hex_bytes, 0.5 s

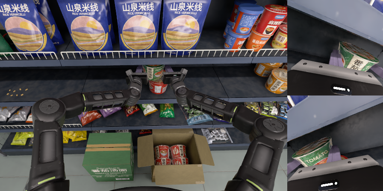R 133 560 737, -20 7 98, 97 12 19, 0. L -18 561 734, 14 7 99, 98 -13 -13, 0. Camera 755, 0 74 67, 100 0 0

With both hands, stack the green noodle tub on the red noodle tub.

7929C67DB7FF800800FF673498887E7FF800800FFE
